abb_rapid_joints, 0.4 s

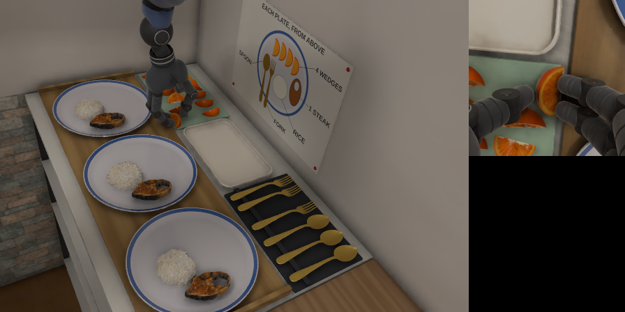R joints 92 37 -123 98 -57 -16 -3, 792 -278 32, 19 -10 -98, -87 44 -21, 23, tips 0 -25 177, 15 20 177, -15 20 177. Torso joints 855. Base. Camera -2 -874 771, 67 34 -66, 54 -84 12
MoveAbsJ [91.9,37.2,-123.4,98.3,-57.4,-15.6,-3.1], vmax, fine, tool0;
g_MoveTo 22.7;
Set_thumb [0.0,-24.9,176.6];
Set_index [15.2,20.3,177.4];
Set_middle [-15.2,20.3,177.3];
Set_torso [854.9];
Set_base [0.0,0.0,0.0];

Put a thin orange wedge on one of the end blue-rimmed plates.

MoveAbsJ [91.8,37.2,-123.4,98.3,-57.3,-15.7,-2.9], vmax, fine, tool0;
g_MoveTo 18.9;
Set_thumb [0.0,-21.2,176.6];
Set_index [15.2,18.5,178.2];
Set_middle [-15.2,19.7,178.1];
